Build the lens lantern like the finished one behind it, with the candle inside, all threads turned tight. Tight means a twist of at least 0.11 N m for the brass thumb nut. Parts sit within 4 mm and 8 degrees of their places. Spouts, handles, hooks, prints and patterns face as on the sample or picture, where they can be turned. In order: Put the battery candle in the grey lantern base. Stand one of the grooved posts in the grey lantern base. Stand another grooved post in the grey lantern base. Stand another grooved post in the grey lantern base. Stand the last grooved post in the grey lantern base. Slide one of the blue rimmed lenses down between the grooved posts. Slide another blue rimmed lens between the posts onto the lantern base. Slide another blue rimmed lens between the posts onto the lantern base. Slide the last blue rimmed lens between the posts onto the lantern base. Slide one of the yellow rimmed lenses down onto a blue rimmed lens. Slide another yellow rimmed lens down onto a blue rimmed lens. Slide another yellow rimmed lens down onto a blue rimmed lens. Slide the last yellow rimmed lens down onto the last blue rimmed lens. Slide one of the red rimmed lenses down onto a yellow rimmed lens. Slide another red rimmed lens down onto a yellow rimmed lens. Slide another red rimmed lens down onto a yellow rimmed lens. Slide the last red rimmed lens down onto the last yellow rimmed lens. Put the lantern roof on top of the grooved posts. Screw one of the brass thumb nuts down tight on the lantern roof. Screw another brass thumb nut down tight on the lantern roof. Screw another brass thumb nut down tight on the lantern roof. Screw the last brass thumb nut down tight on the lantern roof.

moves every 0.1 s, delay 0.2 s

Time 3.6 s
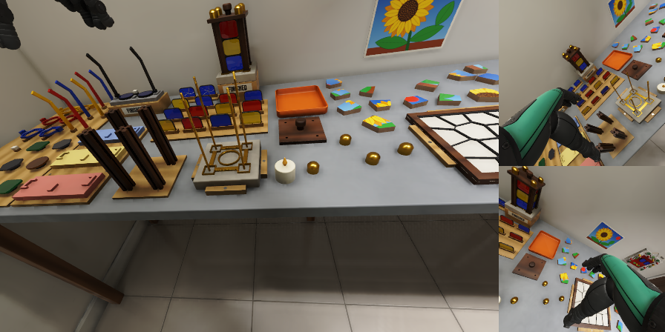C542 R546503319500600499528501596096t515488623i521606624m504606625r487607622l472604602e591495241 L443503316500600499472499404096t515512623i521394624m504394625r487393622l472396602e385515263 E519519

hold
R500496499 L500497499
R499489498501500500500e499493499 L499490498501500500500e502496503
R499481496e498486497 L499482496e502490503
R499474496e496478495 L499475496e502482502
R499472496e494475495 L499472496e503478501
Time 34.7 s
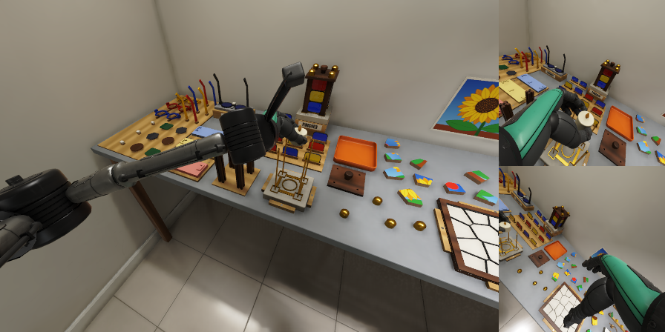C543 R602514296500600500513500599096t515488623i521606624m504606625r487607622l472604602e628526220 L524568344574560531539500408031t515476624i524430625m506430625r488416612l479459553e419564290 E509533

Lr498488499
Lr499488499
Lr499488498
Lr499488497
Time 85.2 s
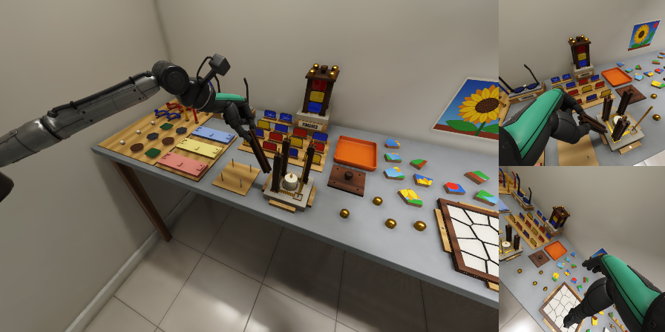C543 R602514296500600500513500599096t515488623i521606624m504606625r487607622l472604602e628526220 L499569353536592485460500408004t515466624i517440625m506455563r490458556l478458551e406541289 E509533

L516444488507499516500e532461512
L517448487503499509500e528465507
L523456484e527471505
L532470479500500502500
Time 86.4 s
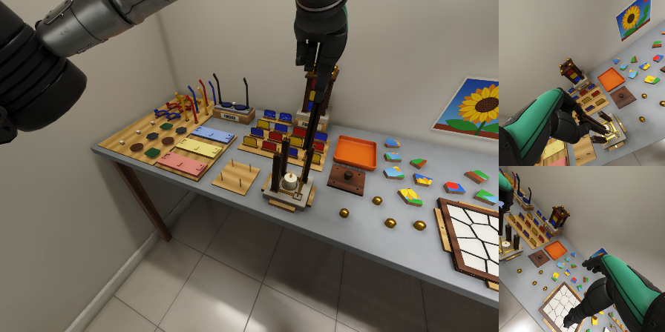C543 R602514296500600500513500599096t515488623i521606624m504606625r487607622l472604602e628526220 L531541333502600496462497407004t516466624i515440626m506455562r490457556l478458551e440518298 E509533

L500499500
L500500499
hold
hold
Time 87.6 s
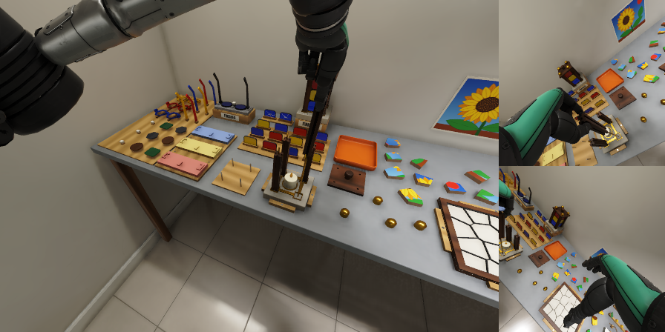C543 R602514296500600500513500599096t515488623i521606624m504606625r487607622l472604602e628526220 L531542333502600501458501409004t516466624i515440626m506455562r490457556l478458551e438518298 E509533

L500502499
L500504499
L500506500
L501507500
L501508500
L501507500
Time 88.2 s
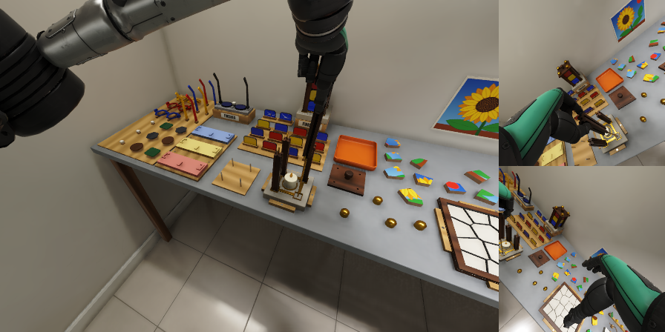C543 R602514296500600500513500599096t515488623i521606624m504606625r487607622l472604602e628526220 L531544333502600500459501409004t516466624i515440626m506455562r490457556l478458551e438520298 E509533

L500504500
hold
hold
hold
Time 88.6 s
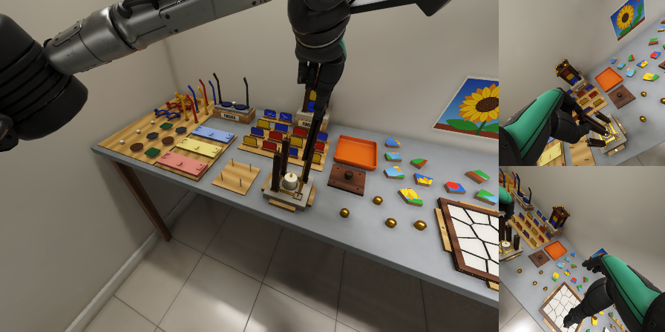C543 R602514296500600500513500599096t515488623i521606624m504606625r487607622l472604602e628526220 L531547333502600500459501409004t516466624i515440626m506455562r490457556l478458551e437521299 E509533

hold
L498506499500500498500
L496514498501501496500t501482494i504520492
L494521498501501496500
L495525498502500497500
L497533499501500498500e489514500
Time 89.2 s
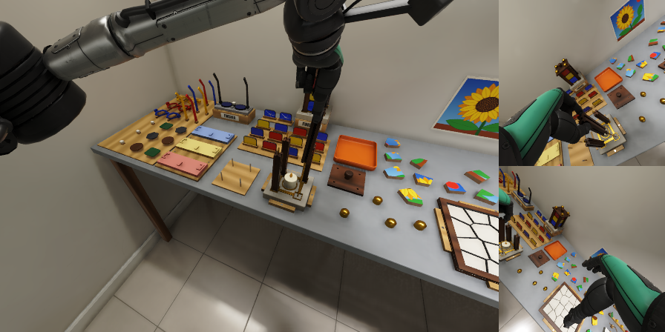C543 R602514296500600500513500599096t515488623i521606624m504606625r487607622l472604602e628526220 L530550333505600501458503409004t516466624i517440626m506455562r490457556l478458551e434524299 E509533

L499539499e491514500
L499542500
L499542499t503481493
L500536500500500499500
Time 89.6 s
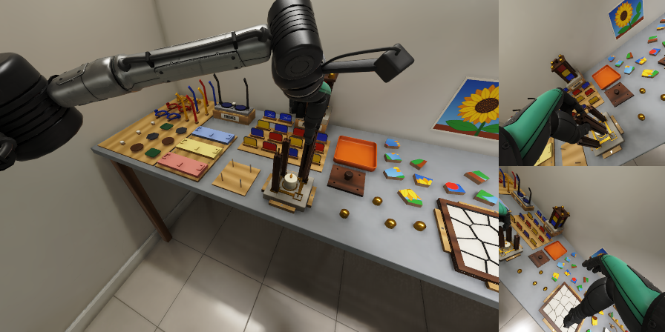C543 R602514296500600500513500599096t515488623i521606624m504606625r487607622l472604602e628526220 L529567333507600503458505409004t515466624i518440626m506455562r490457556l478458551e430531299 E509533

L500529500
L500520500
L499513499
Lt504481493
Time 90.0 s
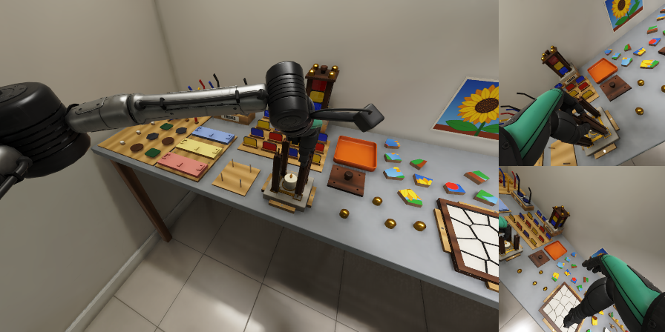C543 R602514296500600500513500599096t515488623i521606624m504606625r487607622l472604602e628526220 L529579333508600503458506409004t515466624i518440626m506455562r490457556l478458551e430537299 E509533

L500502500
L500502500
hold
hold
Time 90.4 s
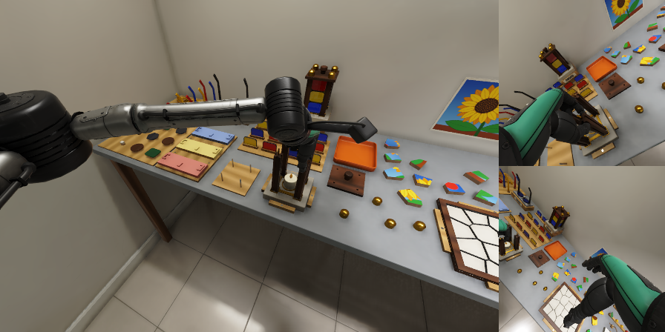C543 R602514296500600500513500599096t515488623i521606624m504606625r487607622l472604602e628526220 L529580333508600503458506409004t515466624i518440626m506455562r490457556l478458551e429538299 E509533

L500500500500498500500
L500499500500496500500t505482494
L500499500500493500500
L500500499500492500500
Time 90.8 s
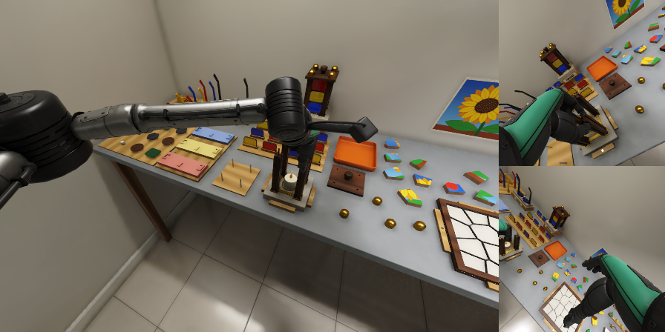C543 R602514296500600500513500599096t515488623i521606624m504606625r487607622l472604602e628526220 L529580333508600503462506408004t516466624i518440626m506455562r490457556l478458551e430538299 E509533

L500502499500494500500
L501504499e504497501
Le502497500
hold
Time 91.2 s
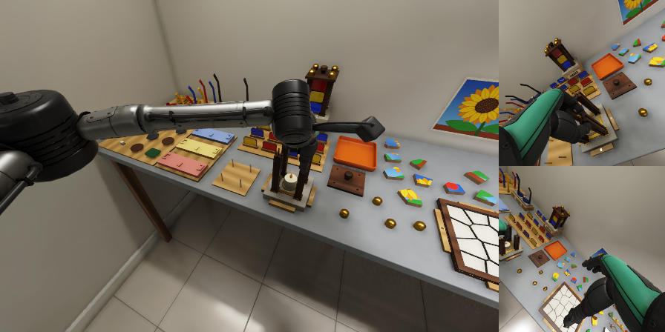C543 R602514296500600500513500599096t515488623i521606624m504606625r487607622l472604602e628526220 L529581333508600504468506405004t517466624i518440626m506455562r490457556l478458551e432537300 E509533

hold
hold
hold
Lt503486495i501515494
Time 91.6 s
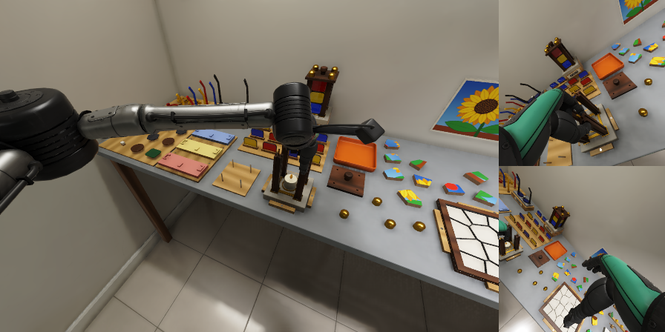C543 R602514296500600500513500599096t515488623i521606624m504606625r487607622l472604602e628526220 L529581333508600504468506405004t517467624i518440626m506455562r490457556l478458551e432537300 E509533

Lt501495499i500505499
Lt500501500i500499500
Lt500501500i500499500
Lt500502500i500499500
Lt500502500i500498500
Lt500505500i500495500m500501502r500501501l500501501
Lt500506500i499494500m500502506r500500503l500500503
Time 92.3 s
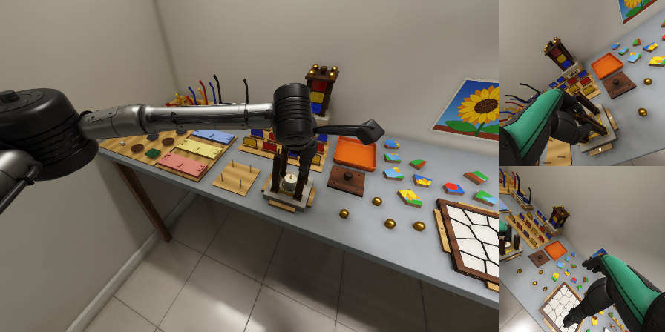C543 R602514296500600500513500599096t515488623i521606624m504606625r487607622l472604602e628526220 L529582333508600504468506405008t516469624i518437626m506455562r490457556l478458551e432537300 E509533

Lt499504500i498496500m500502507r500502506l501502505
Lm500501507r500501503l500501503
Lm500500506r500503504l501502504
Lm500500502r500502503
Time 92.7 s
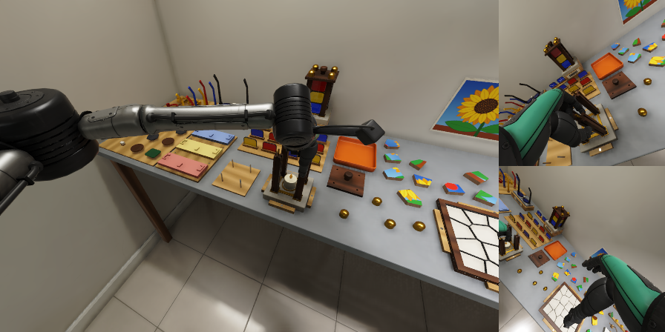C543 R602514296500600500513500599096t515488623i521606624m504606625r487607622l472604602e628526220 L529582333508600504468506405015t516474624i516432626m506457570r490459561l478460555e432537300 E509533

L499498500m500500502r500501503l501501503
L499489500r500500502
L500479500
L500473500m500499501r500499501l500500501
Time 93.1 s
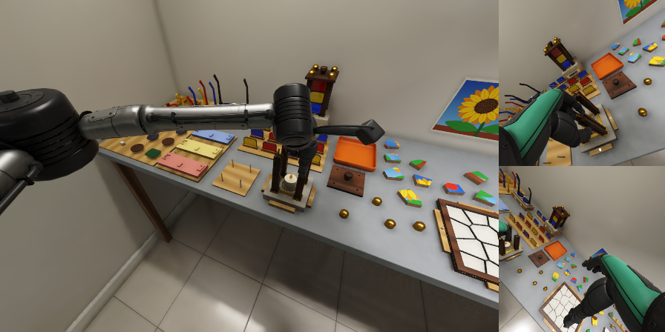C543 R602514296500600500513500599096t515488623i521606624m504606625r487607622l472604602e628526220 L529581333508600504468506405015t516475624i516432626m506457573r490461564l479461558e431537300 E509533

L500474500r500499501
L500483500
hold
hold
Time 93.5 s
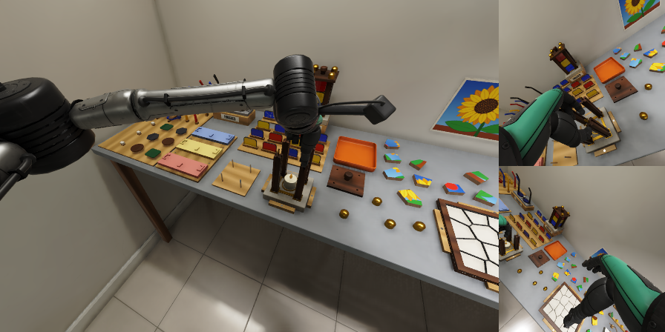C543 R602514296500600500513500599096t515488623i521606624m504606625r487607622l472604602e628526220 L529571333508600504468506405016t515475624i516432626m507456574r490460566l479461560e432533300 E509533

hold
Lt499501500i499498500m500500501
Lt499509502i500489502m499500509
Lt499522502i501477501m498486535
Lt500530499i505472499m498459547
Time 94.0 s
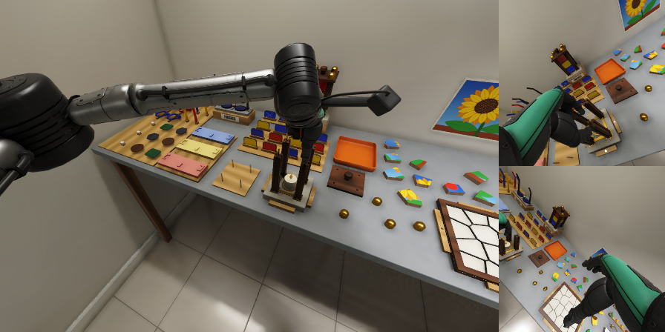C543 R602514296500600500513500599096t515488623i521606624m504606625r487607622l472604602e628526220 L529571333508600504468506405017t515475624i515430626m506456575r490460566l479461560e432533300 E509533

Lt501528497i507478498m500446538
Li506485497m502457515
Li504493498m502474502
Lm501488499
